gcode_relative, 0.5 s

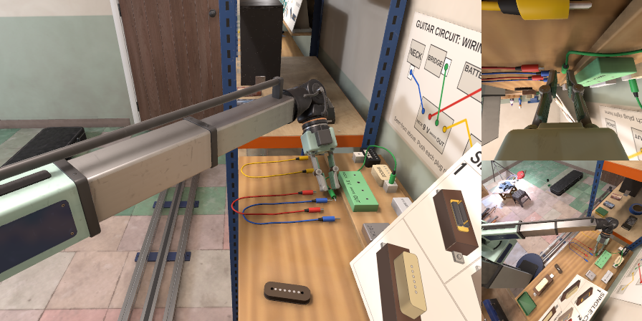R 282 -803 30, -67 7 -74, -16 -99 6, 17. Base. Camera -258 -369 510, 79 -30 -53, -36 -93 -1

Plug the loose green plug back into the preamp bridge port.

G91 G1 X0.0 Y-0.1 Z1.7 A0.0 B0.0 C0.0 S2.2
